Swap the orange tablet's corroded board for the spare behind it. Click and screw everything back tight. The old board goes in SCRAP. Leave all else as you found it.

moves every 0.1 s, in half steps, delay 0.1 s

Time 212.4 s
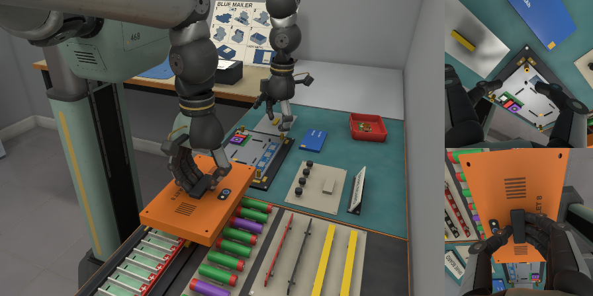C531 R490595382500600500409500542018t500481645i523518647m500517647r477517646e432499343 L540603461498600502518502402052t500535632i523398629m500466634r477398629e547498526

L588508507497582498500e496490495
L578516507497574501500
L549524507497554501500
L522528503498534499500e508526496
L506518502499516497500e507522497
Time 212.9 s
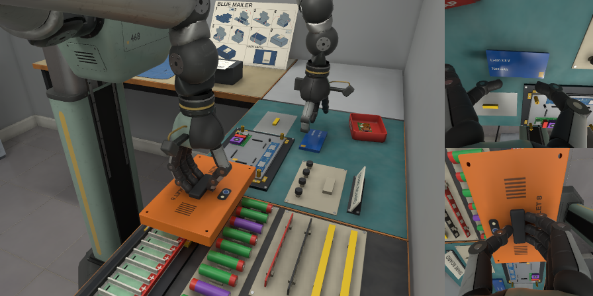C531 R490595382500600500409500542018t500481645i523518647m500517647r477517646e432499343 L561606462499600500451500413052t500536632i523398629m500466634r477398629e547497526

Le503510499
hold
L498498503500500500500
hold
hold
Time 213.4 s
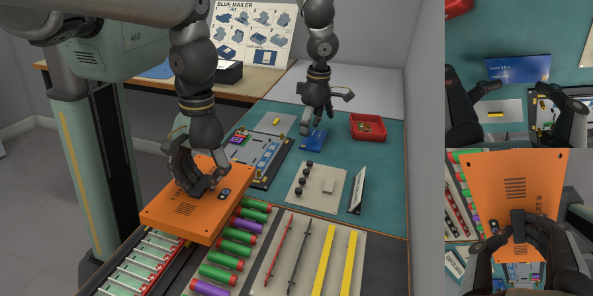C531 R490595382500600500409500542018t500481645i523518647m500517647r477517646e432499343 L562608462500600500445500417052t500536632i523398629m500466634r477398629e547500526

Lt500501501
Lt500506506i500504504m500494506r500504504
Lt500517512i500514510m500481512r500514510
Lt500530512i500523514m500470512r500523514
Lt500532507i500523513m500473507r500523513
Lt500521502m500480501
Lt500512499r500508504
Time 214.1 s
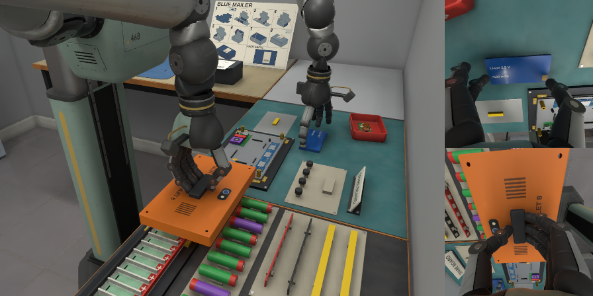C531 R490595382500600500409500542018t500481645i523518647m500517647r477517646e432499343 L562608462500600500445500417110t500564646i523418643m500436647r477418643e547500526

hold
hold
L498508503
L498514506498500499500
L500516507
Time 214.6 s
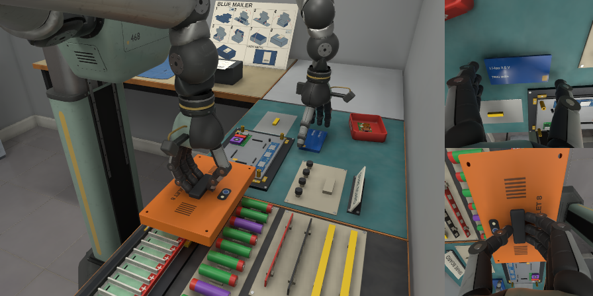C531 R490595382500600500409500542018t500481645i523518647m500517647r477517646e432499343 L562609462500600500445500417126t500575645i523425647m500426646r477426647e547500526

L500516507
L499514504497502501500
L499508502
L499504502500500500500
Lt500498500i500502500m500502500r500502500
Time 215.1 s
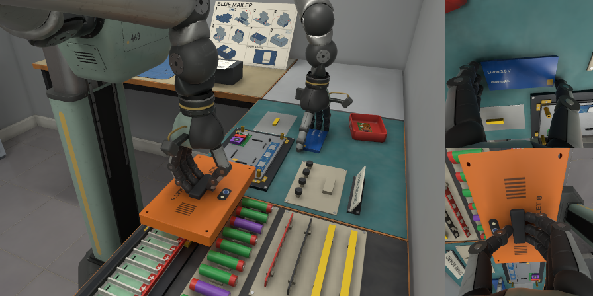C531 R490595382500600500409500542018t500481645i523518647m500517647r477517646e432499343 L563613463500600499444499417126t500576645i523425647m500426646r477426647e548503527

Lt500495500i500506500m500506500r500505500
hold
Lt500495500i500505500m500506500r500505500
Lt500496500i500505500m500506500r500506500
Lt500495500i500506500m500507500r500506500
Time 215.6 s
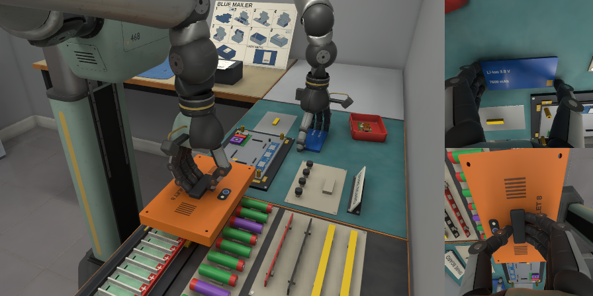C531 R490595382500600500409500542018t500481645i523518647m500517647r477517646e432499343 L563613463500600499444500417123t500572645i523430646m500431646r477430646e548503526

Lt500501501i500501501m500507501r500507501
Lt500501501i500500501m500508501r500507501
L497500501m500503501r500507501
Lt500499500r500507501
Lr500507501
Lr500507501
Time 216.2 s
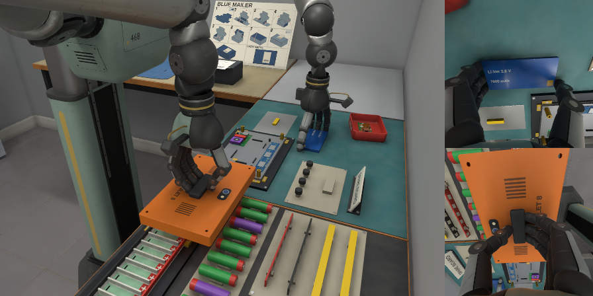C531 R490595382500600500409500542018t500481645i523518647m500517647r477517646e432499343 L563613463500600500444500417119t500573645i523431647m500436646r477437646e548503526

Lr500507501
Lr500507501
Lr500507501
Lr500507501
Ri500488495r500489495 Lr500507501
Lt500494502i500502501m500503501r500504501
Lt500487503i500505501m500507501r500507501
Lt500481504i500508502m500510502r500510502
Lt500481504i500509502m500511502r500512502
L497496501i500509502m500512502r500513502
L497492501t500482503
L499490502
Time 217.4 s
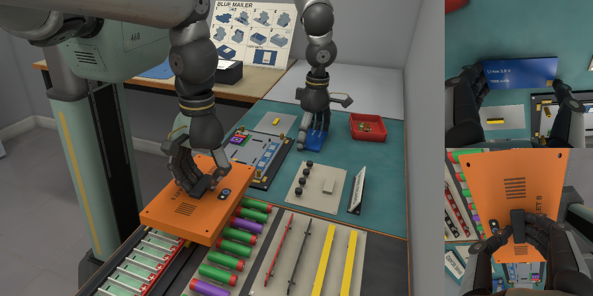C531 R490595382500600500409500542018t500481645i523517646m500517646r477517646e432499343 L563613463500600500444500417116t500570645i523433647m500437646r477440646e548502526

L499484502
L493468500
L482456495
L452454481
L421464470e490474476
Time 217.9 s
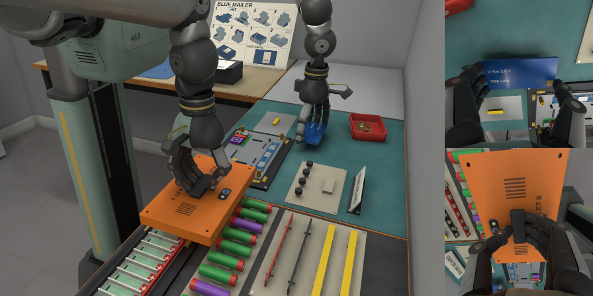C531 R490594382500600500409500542018t500481645i523517646m500517646r477517646e432499343 L560606462500600499444499417116t500570645i523433647m500437646r477440646e547499528

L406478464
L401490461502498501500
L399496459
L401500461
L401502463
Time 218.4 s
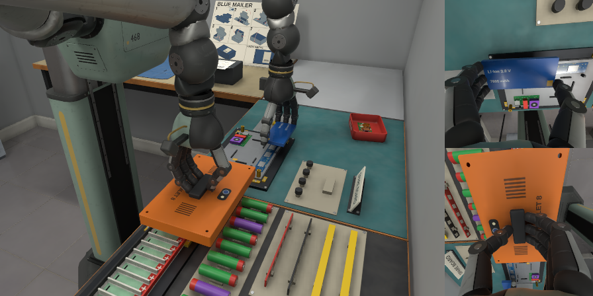C531 R490595382500600500409500542018t500481645i523517646m500517646r477517646e432499343 L533602451500600500445500416116t500570645i523433647m500437646r477440646e545495518

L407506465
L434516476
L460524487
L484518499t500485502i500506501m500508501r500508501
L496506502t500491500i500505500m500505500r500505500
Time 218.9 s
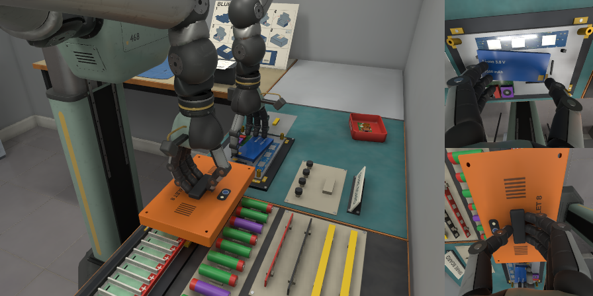C531 R490595382500600500409500542018t500481645i523517646m500517646r477517646e432499343 L515606444500600500445500416092t500555648i523440648m500446648r477450648e542498504

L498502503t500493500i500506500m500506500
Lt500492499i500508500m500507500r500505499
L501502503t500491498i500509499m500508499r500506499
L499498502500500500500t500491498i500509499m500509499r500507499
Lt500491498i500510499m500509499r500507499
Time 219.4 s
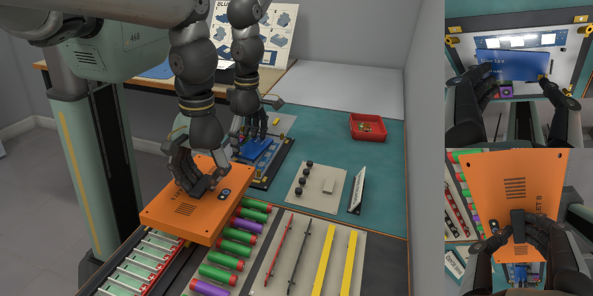C531 R490595382500600500409500542018t500481645i523517646m500517646r477517646e433499343 L515606444500600500445500416073t500545647i523447648m500454647r477458647e542499503

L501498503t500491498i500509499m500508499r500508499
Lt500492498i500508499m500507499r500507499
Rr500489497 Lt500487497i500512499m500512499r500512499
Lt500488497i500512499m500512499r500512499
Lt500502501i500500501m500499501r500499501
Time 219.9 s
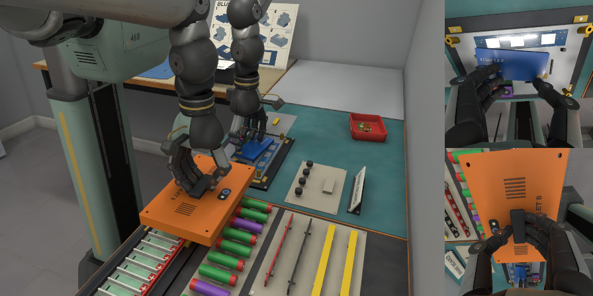C531 R490595382500600500409500542018t500481645i523517646m500517646r477517646e432499343 L515606444500600500445500416046t500531644i523463646m500468646r477471645e542498503

Lt500502502i500499501m500498501r500498501
L498494503501484503500t500499502i500502501m500501501r500501501
L498486503502458508500t500499501m500501501r500500501
L494484505503436514500t500506500i500500499m500496500r500493500
L490486508500422517500t500511500i500495500m500491500r500488500
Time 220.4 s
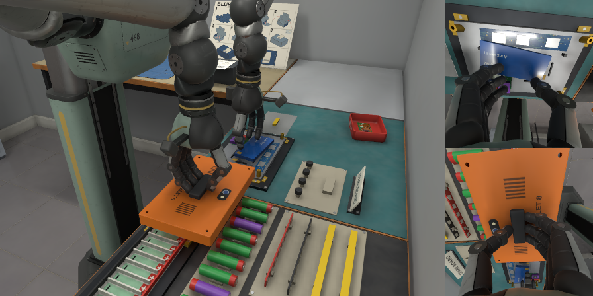C531 R490595382500600500409500542018t500481645i523517646m500517646r477517646e432499343 L515604444496600501464499407043t500530645i523466647m500469647r477472647e543499504

L489490509499416519500t500513500i500491500m500489500r500487500
L485494511496416519500t500513500i500489500m500488500r500487500
L483496510493414517500t500513500i500489500m500488500r500488500e521534565
L483496510490412515500t500513500i500488500m500488500r500488500e517532570
L482496512486414513500t500513500i500488500m500489500r500488500e513534572
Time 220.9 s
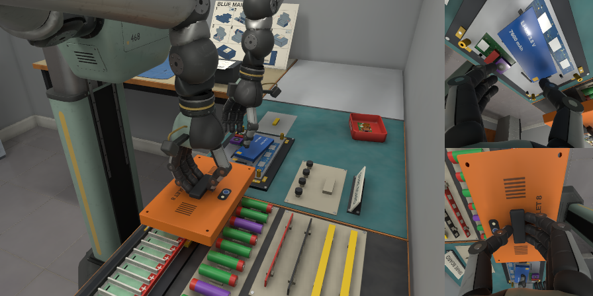C531 R490595382500600500409500542018t500481645i523517646m500517646r477517646e432499343 L511602446482598487543496410077t500548645i523453647m500453647r477453647e548508519

L482498512485414511500t500513500i500488500m500489500r500489500e509536567
L482498512483412510500t500512500i500489500m500489500r500489500e506534558
L480498511483414507500t500513500i500489500m500489500r500489500e504526537
L479500512483418503500t500513499i500489499m500489499r500489499e501516503
L482500509483422500500t500511499i500489499m500489499r500489499e500502468
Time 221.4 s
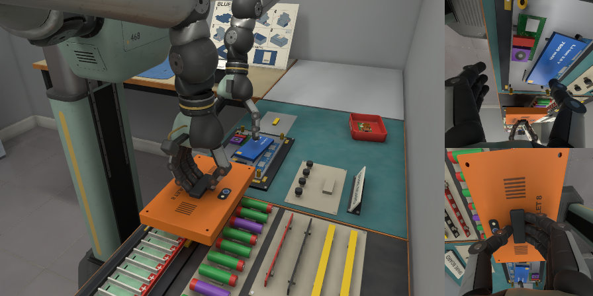C531 R490594382500600500409500542018t500481645i523517646m500517646r477517646e432499343 L506602448495592462596493472113t500566646i523435647m500435647r477435647e551516534

L483498507484430499500t500508500i500493500e498494436
L484498506488442496500t500504500r500496500e495522419
L489504502492454497500e491568414
Re503500499 L494502498495470497500e492560441
hold
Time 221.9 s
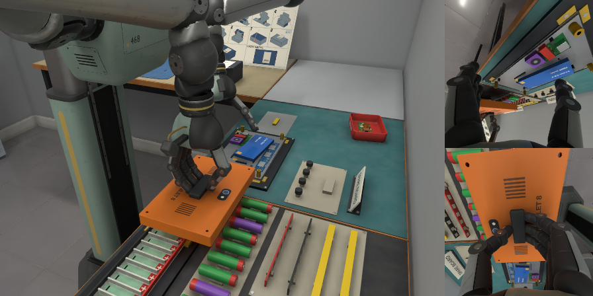C531 R490595382500600500409500542018t500481645i523517646m500517646r477517646e432500343 L503602449520587455596491527126t500575645i523426647m500426646r477425646e550523518

L499496502
hold
L499498502500500500500
hold
hold
L505494503504524501500e512490560
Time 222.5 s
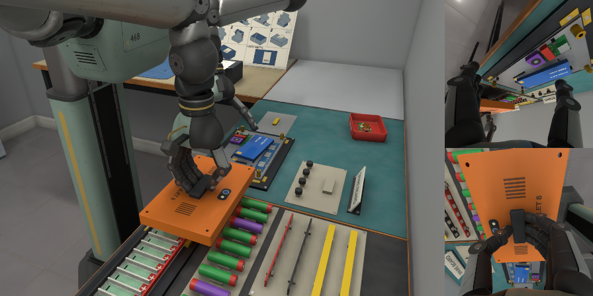C531 R490595382500600500409500542018t500481645i523517646m500517646r477517646e432499343 L503602449522587455595491529126t500576645i523426647m500426646r477426646e549525514

L511488502509548504500e515476608
L514486500511560505500e510486609
Re504502501 L517490497512568504500e502502584
L519496496513576502500e500504553
L521498495516584499500e501490520
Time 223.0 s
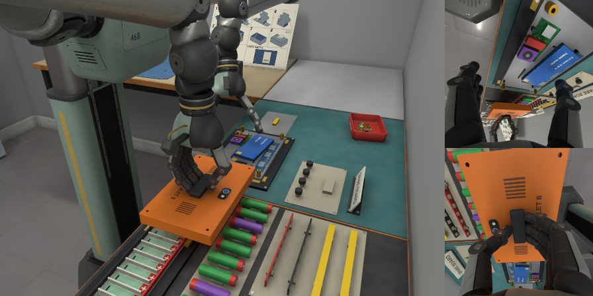C531 R490594383500600500409500542018t500481645i523517646m500517646r477517646e433499343 L506600448501591458599492486126t500575645i523426647m500426646r477426646e551522533

L523498494516588494500e501474484
L522498493516590491500e501462457
L522498493514590487500e496456439
L519500496512590486500e492460431
L519498496510590485500e489462432
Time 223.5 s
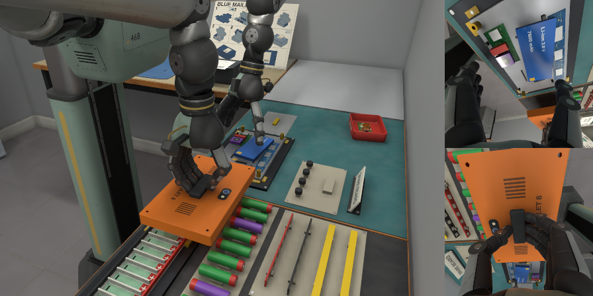C531 R490595382500600500409500542018t500481645i523517646m500517646r477517646e432499343 L512600447481596482555495417126t500575645i523426647m500426646r477426646e550515528

L519500496507592483500e485460434
L518502495504590481500
L517502497499590480500
L517504500496588481500
Ri500489496r500488495 L513510502496576485500
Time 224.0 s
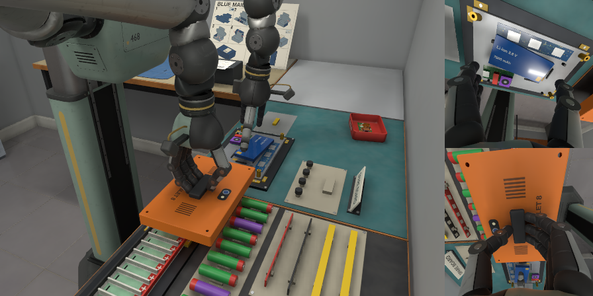C531 R490595382500600500409500542018t500481645i523517646m500517646r477517646e432499343 L517601446491600501472498404126t500575645i523426647m500426646r477426646e546504511

L509514501495558489500
L503508502497530493500
L499502502499510497500
hold
hold
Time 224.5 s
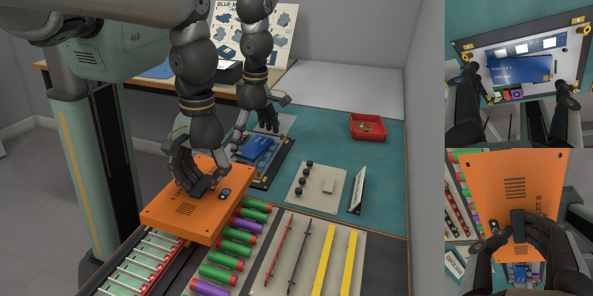C531 R490595382500600500409500542018t500481645i523517646m500517646r477517646e432499343 L520603445500600500434500425126t500575645i523426647m500426646r477426646e545502508

L499504504
L499510504
L499512504
L498512503
L498512503497498501500
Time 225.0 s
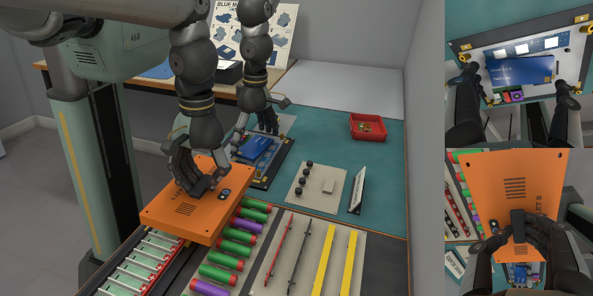C531 R490595382500600500409500542018t500481645i523517646m500517646r477517646e432499343 L520605446500600500434500425126t500575645i523426647m500426646r477426646e545503508

L498512503
L499510502
L499508502
L499504502
hold
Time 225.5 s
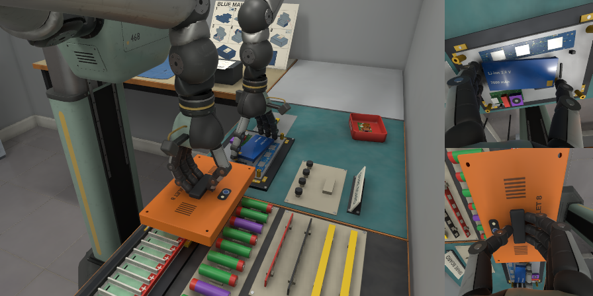C531 R490595382500600500409500542018t500481645i523517646m500517646r477517646e432499343 L520609446500600499434499425126t500575645i523426647m500426646r477426646e546506508

Lt500498500i500502500m500503500r500502500
Lt500495500i500505500m500506500r500505500
Lm500506500r500505500
Lt500497500i500504500m500505500r500505500
Lt500502500i500504499m500505500r500505500
Lt500502500i500504500m500505500r500505500
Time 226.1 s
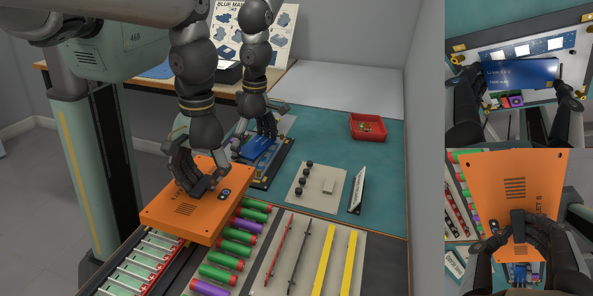C531 R490595382500600500409500542018t500481645i523517646m500517646r477517646e432499343 L520609446500600499434499425120t500572645i523432647m500434647r477433647e546506508

Li500499500m500505500r500504500
Lm500505500r500504500
Lm500500501r500504500
Lm500499500r500504500
Lr500504500
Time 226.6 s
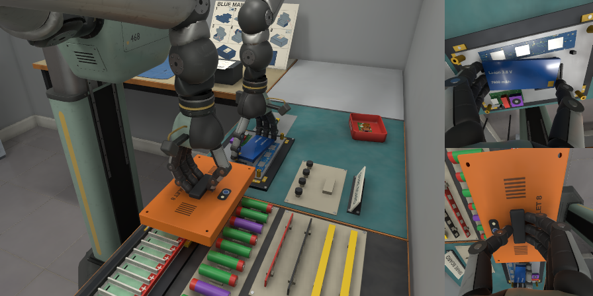C531 R490595382500600500409500542018t500481645i523517646m500517646r477517646e432499343 L520609446500600499434499425120t500574645i523431647m500437647r477440647e546506508

Lt500497501r500499500
Lt500490503i500504501m500504501r500503501
Lt500483504i500508502m500508501r500507501
Lt500479504i500510502m500511502r500511501
L499494502t500481504i500508502m500512502r500512501
L499490502t500481504i500509502m500513502r500514501
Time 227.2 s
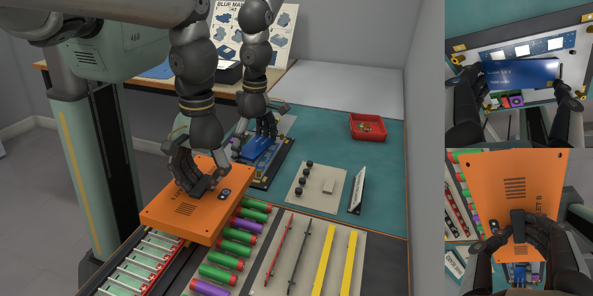C531 R490595382500600500409500542018t500481645i523517646m500517646r477517646e432499343 L520609446500600499434499425116t500571646i523434647m500437646r477440647e546506508

L498488503
L498488503
L491492499500492500500
L483494496500486500500
L479498495500482500500
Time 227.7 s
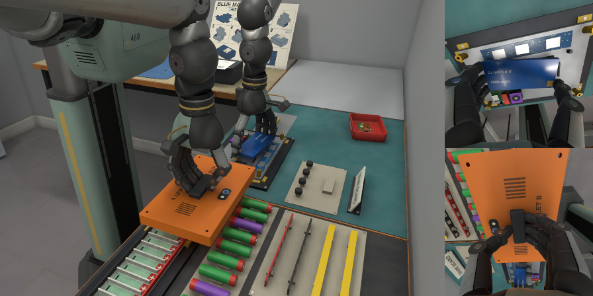C531 R490595382500600500409500542018t500481645i523517646m500517646r477517646e432499343 L519606445500600499436499423116t500571645i523435648m500438647r477441647e545505508

L481498496500482500500
hold
hold
L499498502
hold
L499498502500498500500
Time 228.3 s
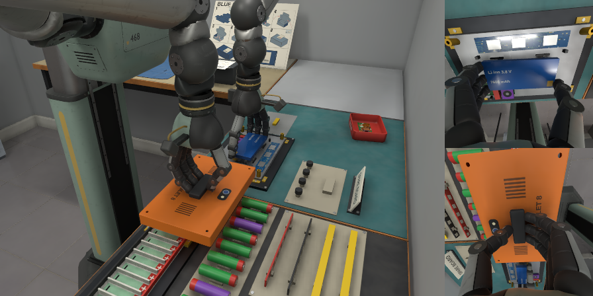C531 R490595382500600500409500542018t500481645i523517646m500517646r477517646e432499343 L516606444499600500445499417116t500571645i523435648m500438647r477441647e545506505

L498500503505496503500
L497504505508494506500i500507502e496500488
L498506503507496505500
L501504503
L499504504
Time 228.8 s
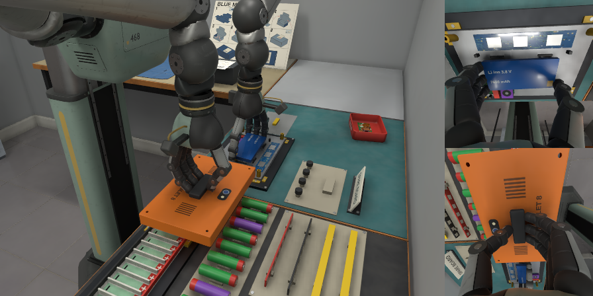C531 R490595382500600500409500542018t500481645i523517646m500517646r477517646e432499343 L515607444496600504448501415116t500571645i523435648m500438647r477441647e544506503

L498502503
L500502500
L501502498
L501500496
L499500497
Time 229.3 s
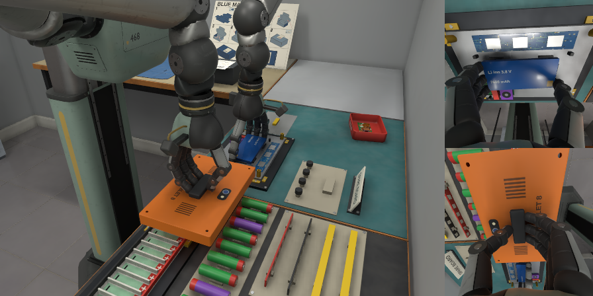C531 R490595382500600500409500542018t500481645i523517646m500517646r477517646e432499343 L516608444496600505448502415116t500571645i523435648m500438647r477440646e544506503

L501500498497500498500
L500502500493500495500
L500504500492498494500
L499504502493498495500
L499504502
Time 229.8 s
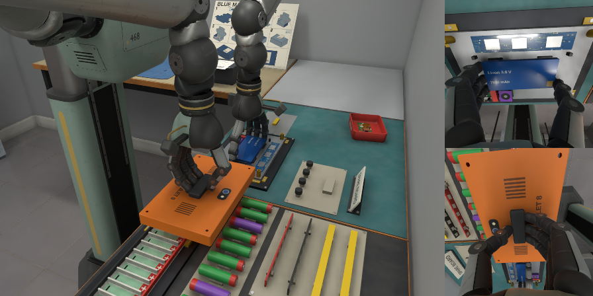C531 R490594382500600500409500542018t500481645i523517646m500517646r477517646e432499343 L516609444499600501448501415116t500571646i523434648m500437647r477440646e544507504

L499504502497500501500
L499504502
hold
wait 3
L499504502t500483503i500503501m500512502r500511502
Lt500489503i500493498m500506502r500496501
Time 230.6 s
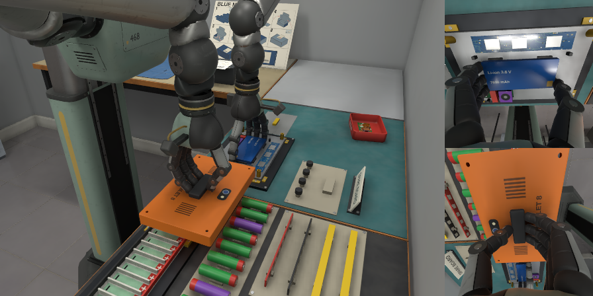C531 R490595382500600500409500542018t500481645i523517646m500517646r477517646e433499343 L515609444501600501447501415116t500571646i523434648m500437646r477440646e544506503

Lt500495502i500481493m500498502r500480497
Lt500502500i500468484m500495501r500466488
L501504506t500503500i500472484m500492500r500467485
Lr500479488
Lt500501500r500490492
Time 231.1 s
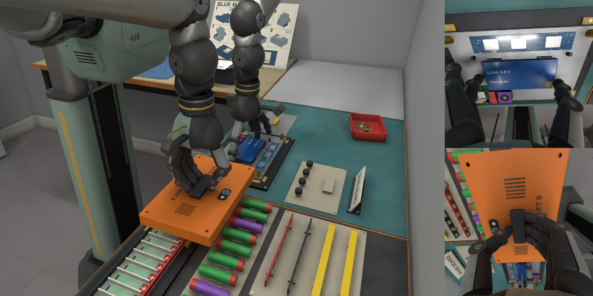C531 R490595382500600500409500542018t500481645i523517646m500517646r477517646e432499343 L515610444500600500448500415126t500572646i523402633m500428647r477405635e545507504

Lt500504500i500497498m500498500r500495496
Lt500504499r500497497
L499496502t500504499
L499488504t500502499
L499478504500498500500t500501499r500496497
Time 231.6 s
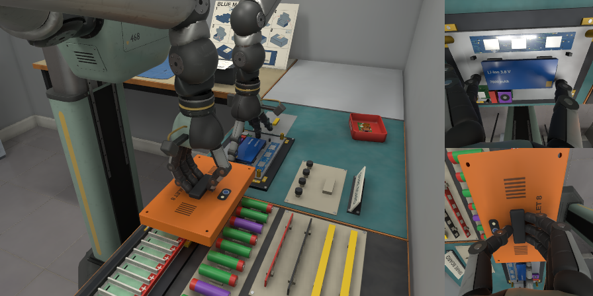C531 R490595382500600500409500542018t500481645i523517646m500517646r477517646e432499343 L515609444500600500448499415126t500577645i523397629m500425647r477400632e545507504

L499468504500494500500t500499500m500501500
L505468513500484500500t500495500m500504500r500498498
L516478530501470498500t500492500m500508500e506484531
L523488545501460498500t500490500m500509500e503472538
L524494550500456500500t500489500m500510500e504476544
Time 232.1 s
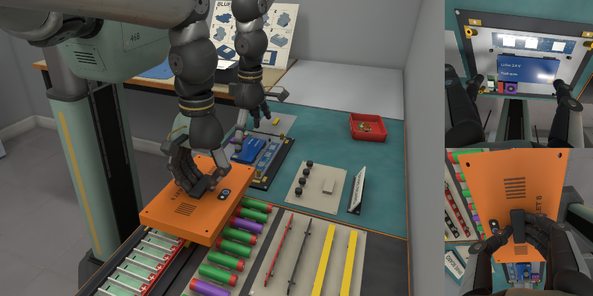C531 R490595382500600500409500542018t500481645i523517646m500517646r477517646e432499343 L518603448500600500463500407121t500571645i523398629m500432647r477397629e545503509

L524496550500454500500t500490500m500510500
L525498549503454499500t500492500m500511500
L526500550503456499500t500494500m500511500
L525500551502456501500t500494500m500511500
L524500550502456501500t500494500m500511498
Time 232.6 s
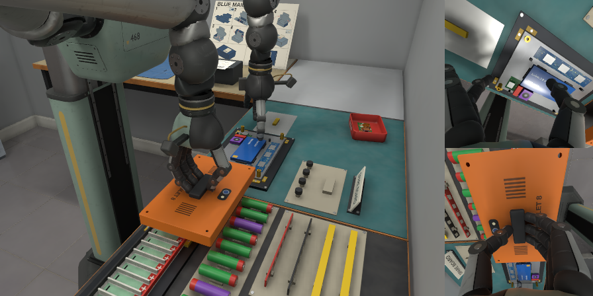C531 R490595382500600500409500542018t500481645i523517646m500517646r477517646e432499343 L525602462500600501506501400092t500558646i523398629m500448647r477397629e547500522

L525498549503456499500t500493499m500511493
Ri500490497r500489496 L526498550503454499500t500492499m500511489
L526500550502456501500t500491499m500510487
L524500550500456500500t500491495m500509490e494494551
L524500550500456500500t500491493m500509495e488478543
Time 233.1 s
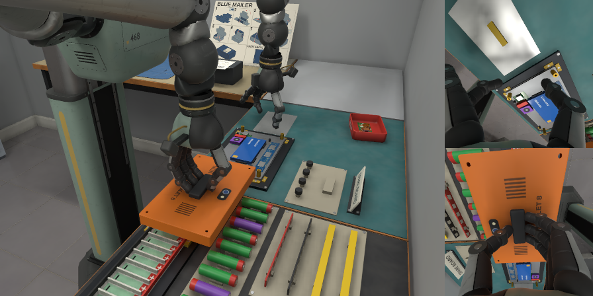C531 R490595382500600500409500542018t500481645i523518646m500517646r477517646e432499343 L533602475498600502547503412063t500548645i523398629m500467634r477397629e548503538

L525500549502454501500t500491490m500510498
L525504549502454501500t500491487m500510499
L524510546502458501500t500490490m500506499
L522514542502460501500t500491495m500505500
L517518536502462501500t500493498
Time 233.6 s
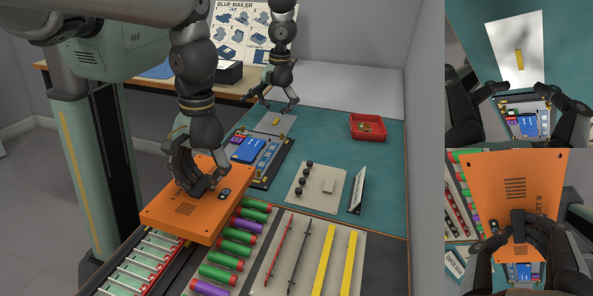C531 R490594382500600500409500542018t500481645i523518646m500517646r477517646e432499343 L540604488497600502580504440035t500532629i523398629m500479630r477397629e546502552

L510524524500468500500t500494500
L505524513500478500500t500494501
L501520506500488500500t500494501
L499514502500494500500
Lt500500499m500502499
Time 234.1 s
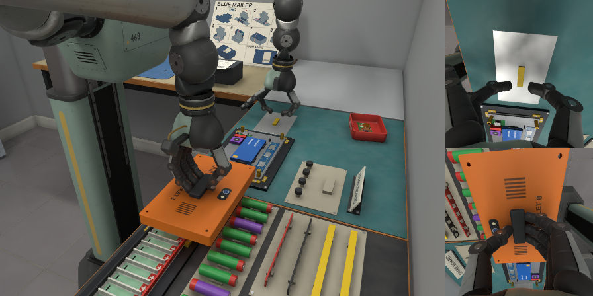C531 R490594382500600500409500542018t500481645i523518646m500517646r477517646e432499343 L542610492495600502591505459024t500523629i523398629m500482631r477397629e546507558

Lt500497498i500502501m500507497r500503503
Lt500498500i500500499m500499500r500501500
Li500499499
Lr500499499
Lr500498498
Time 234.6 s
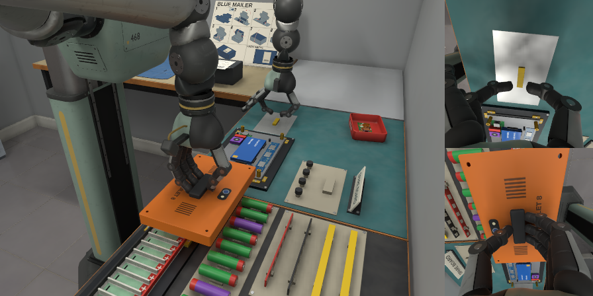C531 R490594382500600500409500542018t500481645i523518646m500517646r477517646e432499343 L542610492495600502591505459021t500521629i523398629m500482630r477401632e546508558

L498498499
Lr500496496
Lr500497498
L499498502
Lr500496497
hold
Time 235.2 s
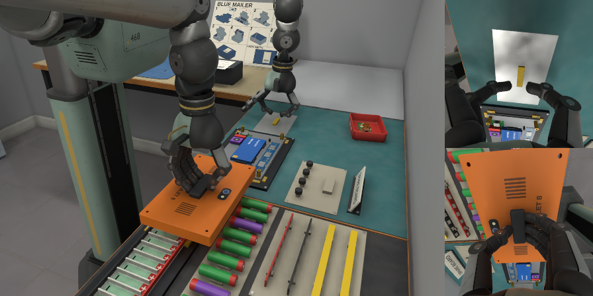C531 R490595382500600500409500542018t500481645i523518646m500517646r477517646e432499343 L542610492495600502591505459022t500520629i523397629m500481630r477400631e546508557

L499506502r500499499e501498491
L499512502
L499514502
L499516502r500498498
L499516502
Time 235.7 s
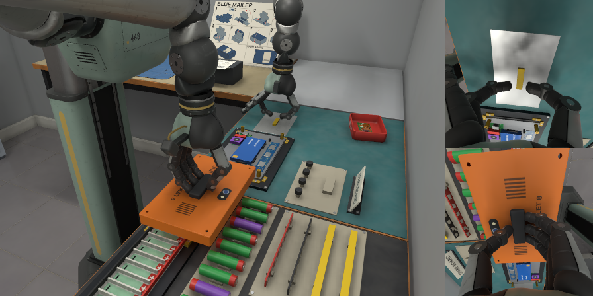C531 R490595382500600500409500542018t500481645i523518646m500517646r477517646e432499343 L542613492495600502591505459022t500520629i523397629m500481630r477399631e546508557

L499514502499502497500
L499510502
L497508501500500500500
hold
hold
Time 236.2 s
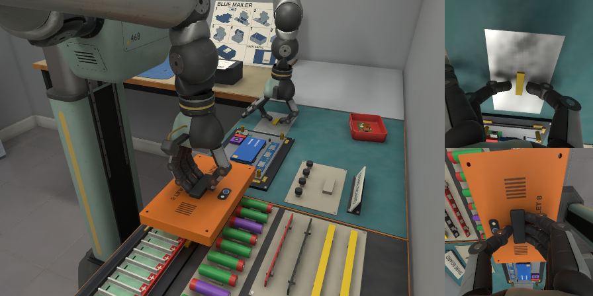C531 R490594382500600500409500542018t500481645i523518646m500517646r477517646e432499343 L542616492496600502591504458022t500520629i523397629m500481630r477399631e547510556

Lt500498500m500502500r500498498
Lt500495500m500505500
hold
Lt500496500m500505500
Lt500497500m500505500
Lt500497500m500505500
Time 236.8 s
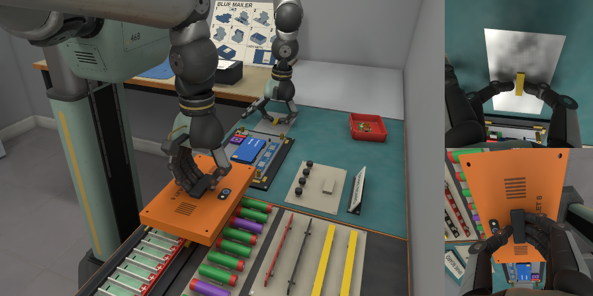C531 R490595382500600500409500542018t500481645i523518646m500517646r477517646e432499343 L542617492496600502591504459012t500516629i523397629m500486630r477400631e547510556

Lt500496500m500505500
L499500502t500499498m500504497r500498498
L499500502t500493495i500505504m500513492r500501500
Lt500488491i500506505m500520485r500503503
Lt500487491i500506505m500521485r500505504
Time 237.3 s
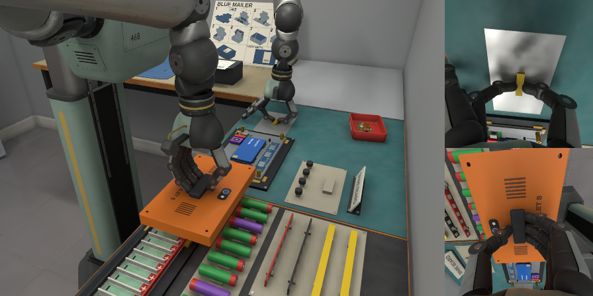C531 R490595382500600500409500542018t500481645i523518646m500517646r477517646e432499343 L542617492496600502591504459006t500514629i523400631m500490630r477402633e547510556

L499494502t500485490i500506505m500523484r500505504
L499490502i500506505r500505504
L497488501i500507505r500505503
L497486501i500507504
L498470499i500504503r500503502
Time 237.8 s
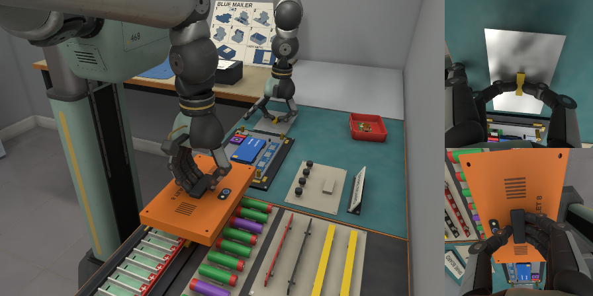C531 R490595382500600500409500542018t500481645i523518646m500517646r477517646e432499343 L542615492496600502591504459006t500514629i523409639m500490630r477410639e546510556

L494454491i500505503r500506503
L478446468
L465448444i500502501e506464446
L455464425i500502501r500505502
L450482414i500502501r500505502
